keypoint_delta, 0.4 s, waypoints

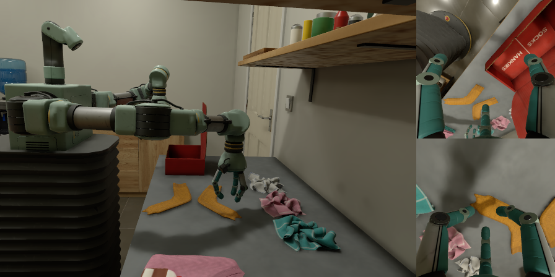R 90 366 882, 0 100 0, -61 0 79, 46, tips 0 -31 147, 26 15 147, -26 15 147. L -220 222 1310, 0 100 0, 27 0 96, 142, tips 0 82 147, 71 -41 147, -71 -41 147. Base. Camera 443, 1 20 98, 100 -4 0

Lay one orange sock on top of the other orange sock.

R502562499504499497498499504t500500500i500500500m500500500 L500500500 B500500500
